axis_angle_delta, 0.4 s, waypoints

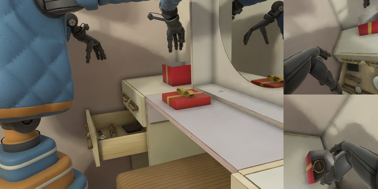R 699 -231 905, 1 2 -100, 99 14 1, 85, tips 17 -4 123, 28 98 125, 6 98 125, -13 40 66. L 494 110 878, 2 -8 -100, -99 -12 -1, 96, tips 17 13 122, 29 -106 123, 6 -107 125, -18 -107 121. Camera -386 -868 1011, 76 60 -25, 60 -79 -7

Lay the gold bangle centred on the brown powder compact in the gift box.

right position: -0.2 -0.1 0.1; rotation: 0.12 0.99 0.11 0.3; gripper: 8.6; thumb: 0.0 0.0 0.1; index: 0.0 0.0 0.1; middle: 0.0 0.0 0.0; ring: 0.0 0.0 0.0
left position: 0.0 0.0 0.0
